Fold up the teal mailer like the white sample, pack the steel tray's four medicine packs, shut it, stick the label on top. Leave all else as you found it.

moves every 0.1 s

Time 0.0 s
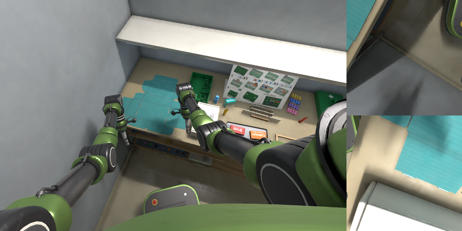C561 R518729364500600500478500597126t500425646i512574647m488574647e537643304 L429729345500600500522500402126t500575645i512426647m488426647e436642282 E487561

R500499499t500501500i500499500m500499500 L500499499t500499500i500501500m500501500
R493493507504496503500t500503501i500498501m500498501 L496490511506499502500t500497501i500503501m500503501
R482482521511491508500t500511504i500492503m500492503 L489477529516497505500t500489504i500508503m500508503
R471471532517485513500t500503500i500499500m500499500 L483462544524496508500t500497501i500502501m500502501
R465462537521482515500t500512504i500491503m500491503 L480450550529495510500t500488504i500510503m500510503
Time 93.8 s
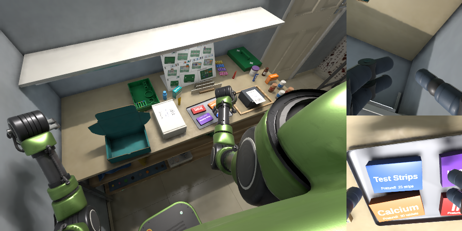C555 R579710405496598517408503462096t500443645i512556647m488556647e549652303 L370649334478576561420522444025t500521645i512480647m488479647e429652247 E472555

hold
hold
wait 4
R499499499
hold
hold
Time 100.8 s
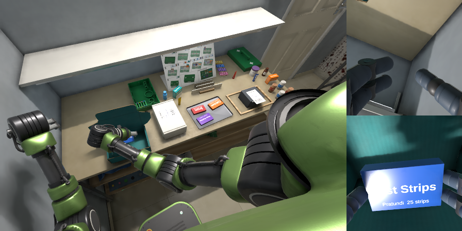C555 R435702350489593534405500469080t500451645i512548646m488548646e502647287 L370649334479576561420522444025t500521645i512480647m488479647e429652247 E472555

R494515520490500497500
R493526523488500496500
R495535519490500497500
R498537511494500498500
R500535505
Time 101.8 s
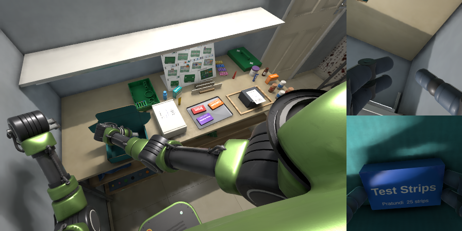C555 R432723357493597522405500469082t500450645i512549646m488549646e487633300 L370649334479576561420522444025t500521645i512480647m488479647e430652247 E472555

Rt500497500i500504500m500504500
Rt500496500i500505500m500505500
Rt500494500i500506500m500505500
Ri500504500
Rt500497500i500502500
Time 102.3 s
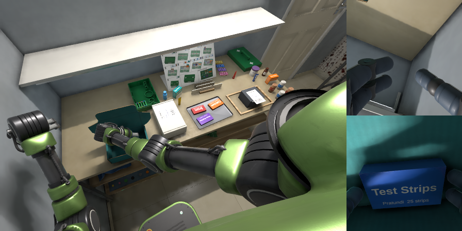C555 R432723357493597522405500469095t500443645i512556646m488555647e487633300 L370649334479576561420522444025t500521645i512480647m488479647e429652247 E472555

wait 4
R502499499
R504499499
hold
hold
hold
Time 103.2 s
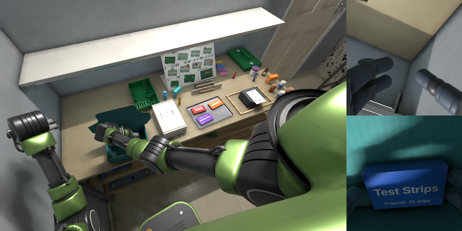C555 R433723357493597522405500469095t500443645i512556646m488555647e488634299 L370649334479576561420522444025t500521645i512480647m488479647e429652247 E472555

hold
hold
R501488499
R501476499
R502465497501500501500
R504459494502500501500
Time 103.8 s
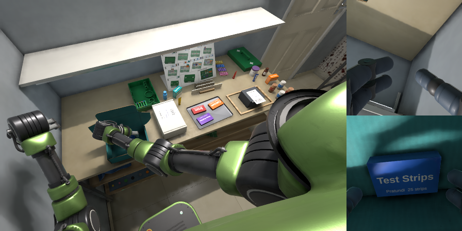C555 R433718357493597522405500469095t500443645i512556646m488555647e491637298 L370649333479576561420522444025t500521645i512480647m488479647e430652247 E472555

R505456491504500501500
R509455491504499501500t500497500i500503500m500503500
R526461501503497502500
R547470512502494502500t500497500i500503500m500504500
R565482522501493502500t500497500i500504500m500504500
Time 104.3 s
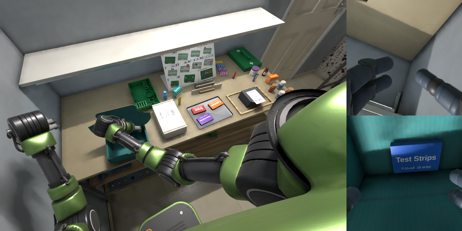C555 R439702357490596526406499467100t500441645i512558647m488558647e502646292 L370649334479576561420522444025t500521645i512480647m488479647e430652247 E472555

R574490527500493501500t500497500m500504500
R577496528500494501500t500495500i500505500m500505500
R577498529500495500500
R577500529500496500500
R576500529499496499500
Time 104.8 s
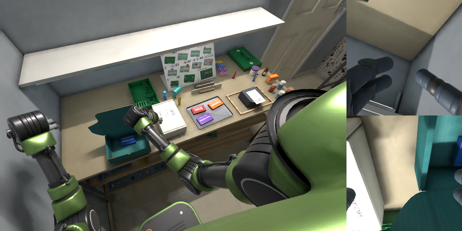C555 R467700368486596524409497459111t500435645i512563647m488564647e521654288 L370649334479576561420522444025t500521645i512480647m488479647e429652247 E472555

R576500530499496499500
R575500531499496499500
R575500532
R574500534500498499500
R573500534500498499500
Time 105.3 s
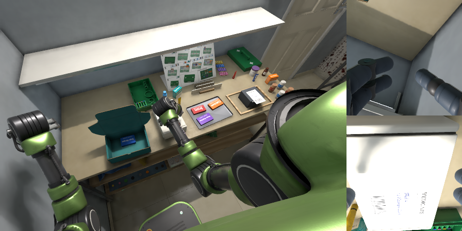C555 R496700380486597522411497455111t500435645i512564647m488564647e532657286 L370649334479576561420522444025t500521645i512480647m488479647e429652247 E472555

R572500535500498499500
R572500536500498499500
R572501536500498499500
R572501537500498498500
R572503537501498498500
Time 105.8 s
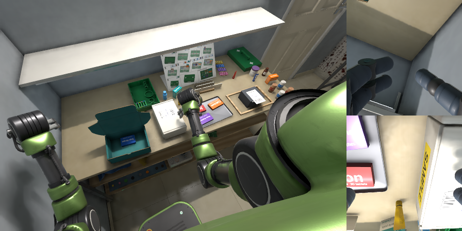C555 R527701396486597520413497452112t500435645i512564647m488564647e537656291 L370649334479576561420522444025t500521645i512480647m488479647e429652247 E472555

R572504537501498498500
R572505537502498497500
R571506537502498497500
R570507537502498497500
R569510536502498497500
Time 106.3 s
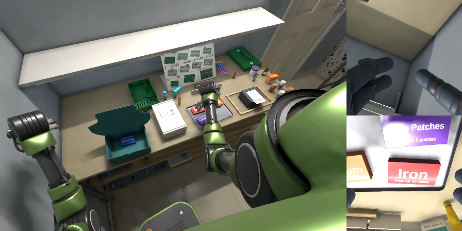C555 R554704411488597521414501449112t500435645i512564647m488564647e543652302 L370649334478576561420522444025t500521645i512480647m488479647e429652247 E472555

R566512535503498497500
R557515532503497497500
R546516527503498497500
R529512517503498497500
R515507508502499498500
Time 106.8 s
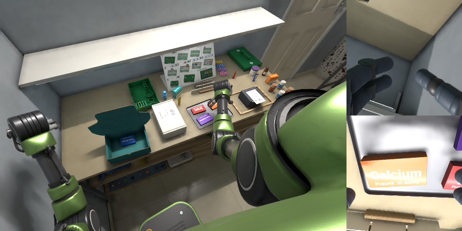C555 R574709423491597524416505446112t500435645i512564647m488564647e550646314 L370649333478576561420522444025t500521645i512480647m488479647e429652247 E472555

hold
hold
hold
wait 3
R498499499
hold
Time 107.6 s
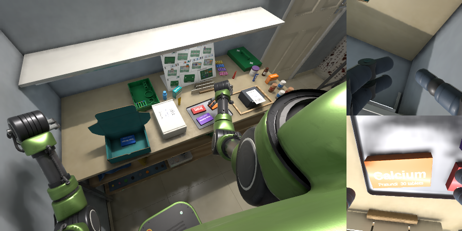C555 R574710423491597524416506446112t500435645i512564647m488564647e551645315 L370649333478576561420522444025t500521645i512480647m488479647e429652247 E472555

hold
hold
R499498499
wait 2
R501507505499501500500t500503501i500499500m500499500
R502516511498501501500t500506502i500496501m500496501
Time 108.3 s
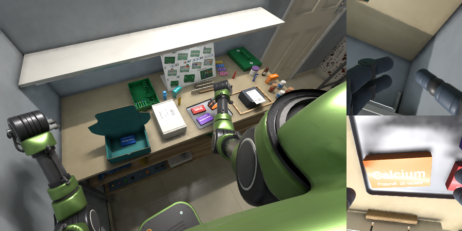C555 R574711424491597524416506446110t500436646i512563647m488563647e551645316 L370649334478576561420522444025t500521645i512480647m488479647e429652247 E472555

R502523514496501501500t500502500i500499500m500499500
R502525513495501501500t500504501i500496501m500497501
R501524509495501501500t500505501i500496501m500496501
R501521505495501501500t500498499i500500499m500500499
R499514500496500501500i500502499
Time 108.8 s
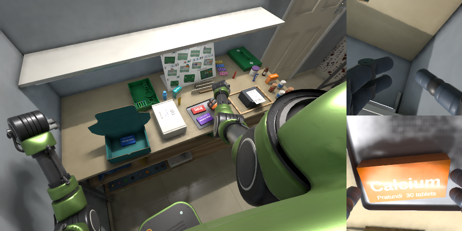C555 R575721428490598518415501447102t500440646i512559647m488560647e553636328 L370649333478576561420522444025t500521645i512480647m488479647e429652246 E472555

R497507497
R495503495
R494502495m500501500
R494503495
R495503496
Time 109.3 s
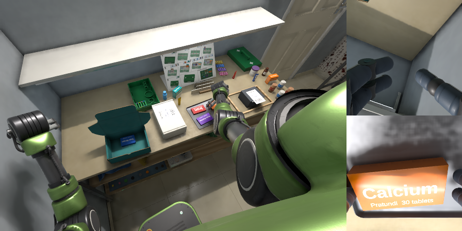C555 R573723428489598516415500447108t500437645i512562647m488562646e553634330 L370649333478576561420522444025t500521645i512480647m488479647e429652247 E472555

hold
hold
Rt500502501
Ri500496500m500495500
Ri500495500m500494500
Ri500495500
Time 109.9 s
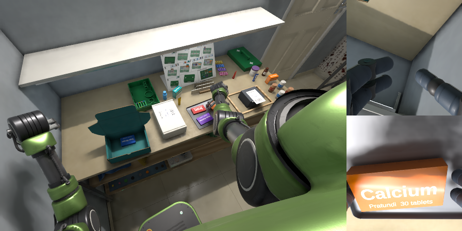C555 R573723427490598517415500447107t500435645i512559647m488559646e552634330 L370649334478576561420522444025t500521645i512480647m488479647e429652247 E472555

R499500498t500502500i500495500m500494500
Ri500495500m500494500
Ri500495500m500494500
Rt500502501i500495500m500494500
Ri500495500m500494500
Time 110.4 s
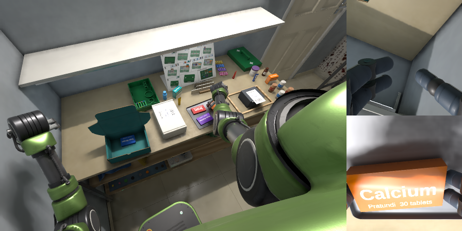C555 R573723427490598517415500447099t500434645i512551646m488550646e552634330 L370649334478576561420522444025t500521645i512480647m488479647e429652247 E472555

Ri500495500m500494500
Ri500495500m500500501
Ri500495500m500501500
Rt500505501i500498500m500497500
Rt500509502i500496500m500494500
Rt500510502i500495500m500493500
hold
Rm500495500
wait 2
R499489497503500500500
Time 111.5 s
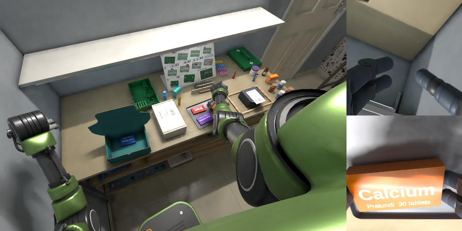C555 R573723427490598517415500447096t500435645i512548646m488548646e552634330 L370649334478576561420522444025t500521645i512480647m488479647e429652247 E472555

R497478493507500500500
R491464480507502504500
R481455467504504508500
R467456457501504509500
R454462455499504508500
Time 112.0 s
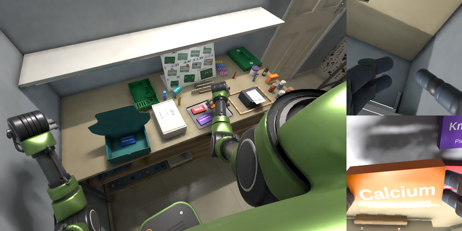C555 R566710418485596523413498450095t500436645i512548646m488548646e549647313 L370649333478576561420522444025t500521645i512480647m488479647e429652247 E472555

R444472456498503506500
R438479459
R435484460499502503500
R434486461499502502500
R434487461
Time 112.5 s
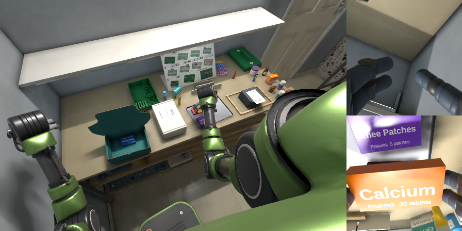C555 R542702403481596522412494453095t500436645i512548646m488548646e543654297 L370649334478576561420522444025t500521645i512480647m488479647e429652247 E472555

R433488462499502501500
R433490462500502500500
R433492463500502500500
R433494463
R433494464501501500500
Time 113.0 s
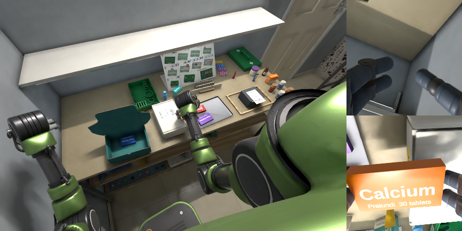C555 R516699389482596523411494456095t500436645i512548646m488548646e537657287 L370649334478576561420522444025t500521645i512480647m488479647e429652247 E472555

R433495464501501499500
R432495463502502499500
R432495463
R432496463502502500500
R432497465502502500500
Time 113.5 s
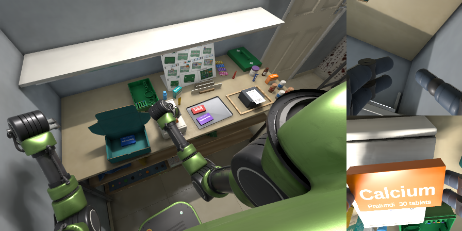C555 R490698375484595526409496458095t500436645i512548646m488548646e533657283 L370649334478576561420522444025t500521645i512480647m488479647e429652247 E472555

R432498466502502500500
R431499467502502500500
R431501467502503500500
R430502468503503500500
R430503468503503500500
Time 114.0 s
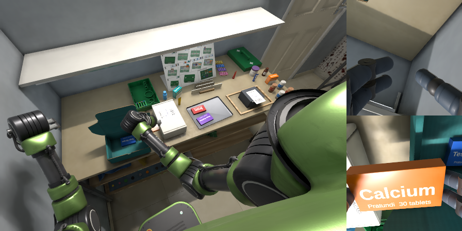C555 R462698362486594530408499461095t500436645i512548646m488548646e523655284 L370649334478576561420522444025t500521645i512480647m488479647e429652247 E472555

R431505469503504500500
R432507470502505500500
R438509473501506500500
R447509477501506500500
R464506484
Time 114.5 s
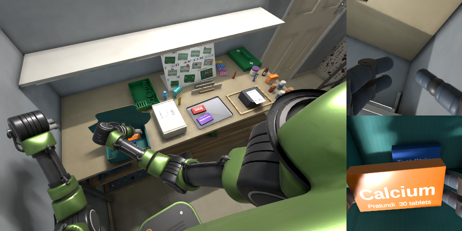C555 R438701352489593534405500468095t500436645i512548646m488548646e506649287 L370649334478576561420522444025t500521645i512480647m488479647e430652247 E472555

hold
R494500496
hold
hold
hold
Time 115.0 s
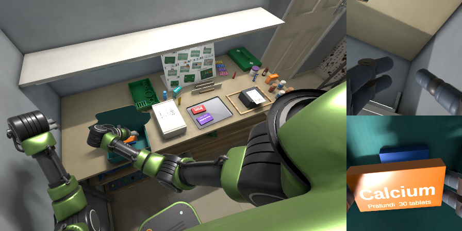C555 R434702350489593534405500469095t500436645i512548646m488548646e501647287 L370649334479576561420522444025t500521645i512480647m488479647e429652247 E472555

hold
hold
R502499500
hold
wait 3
R505506490493500498500
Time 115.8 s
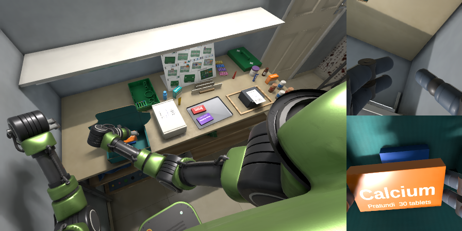C555 R435702350489593534405500469095t500436645i512548646m488548646e502647287 L370649334479576561420522444025t500521645i512480647m488479647e429652247 E472555

R507515481487500496500
R508527478486500496500
R507536482488500497500
R505538488493500498500
R503536494496500499500
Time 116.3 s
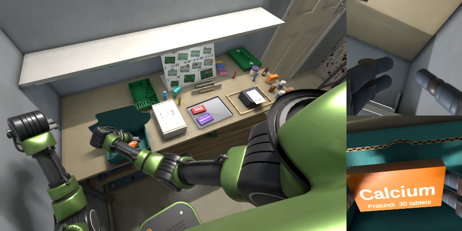C555 R437712344493598520405500469095t500436645i512548646m488548646e501646289 L370649334479576561420522444025t500521645i512480647m488479647e429652247 E472555

R502534497
R502531498499500500500t500505501m500495500
R502522498t500502500i500498500m500498500
Rt500499500i500501500m500501500
R501504499t500498500i500503500m500502500
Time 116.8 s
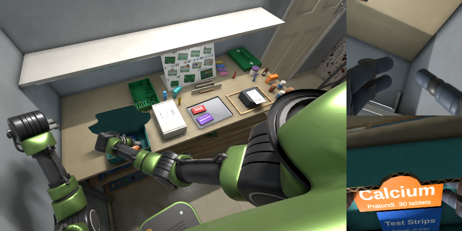C555 R437723343494598518405500469097t500435645i512549646m488549646e498644290 L370649334479576561420522444025t500521645i512480647m488479647e429652247 E472555

Rt500497500i500504500m500504500
Rt500496500i500505500m500505500
Rt500495500i500513500m500513500
Rt500499501
Rt500503501
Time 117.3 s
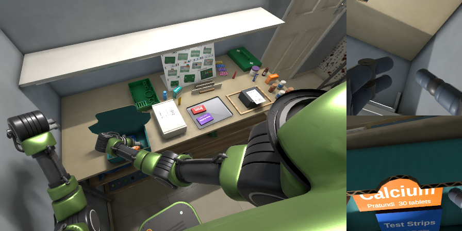C555 R437723343494598518405500469111t500429645i512558647m488558647e498644290 L370649334479576561420522444025t500521645i512480647m488479647e429652247 E472555

Rt500506501
Rt500505500
hold
hold
hold
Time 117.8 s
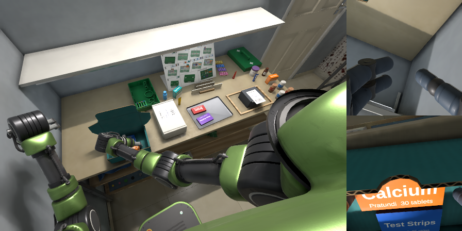C555 R437723343494598518405500469110t500435645i512563646m488563647e498644290 L370649334479576561420522444025t500521645i512480647m488479647e429652247 E472555

hold
R501488500
R501476500
R500465502502500501500
R500459504503500501500
R499455507505500501500
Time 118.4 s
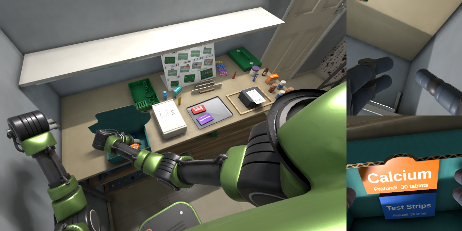C555 R437715344493598520405500469110t500435645i512563646m488563647e500646289 L370649334479576561420522444025t500521645i512480647m488479647e429652247 E472555

R502454509506499502500t500501500i500499500m500499500
R519461519507494504500t500504501i500496501m500497501
R540471528507489506500t500502500i500498500m500498500
R560482537505488506500t500504501i500497501m500497501
R571489541503491504500t500499500i500501500m500501500
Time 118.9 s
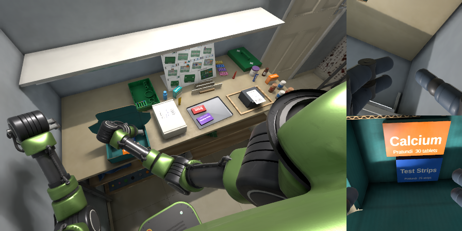C555 R445701352486595526408497461105t500438646i512561647m488561647e512651286 L370649334479576561420522444025t500521645i512480647m488479647e430652247 E472555

R575494542500495502500t500499500i500501500m500501500
R576496543t500499499
R576498542498500500500
R576498542498501499500
R576499542497501499500
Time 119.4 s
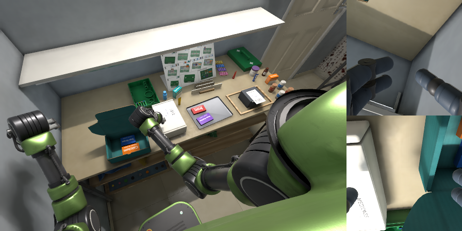C555 R474700369483596524410494457106t500438645i512561647m488561647e526656285 L370649334479576561420522444025t500521645i512480647m488479647e429652247 E472555

R576499542497501499500
R576500542497501499500
R576500542498502499500
R576500542498502499500
R576501542498502498500
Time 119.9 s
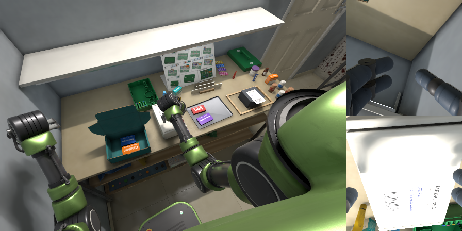C555 R503700386484597520409493459106t500438645i512561647m488561647e533656290 L370649334479576561420522444025t500521645i512480647m488479647e429652247 E472555

R576503542498502497500
R575505543498502497500
R573510542499503495500
R569516541499503494500
R557522536500503493500
